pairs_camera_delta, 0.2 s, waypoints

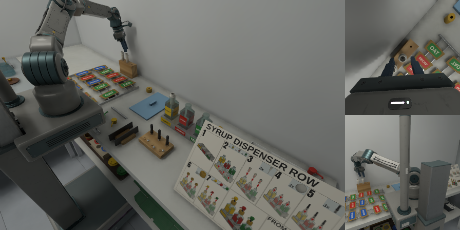R -335 -475 1231, 20 73 65, 10 65 -76, 44. Base. Camera 648, 6 -76 -64

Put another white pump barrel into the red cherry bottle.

position x=+0 y=+15 z=+12 | base forward=+0 left=+0 turn_left=+0.0
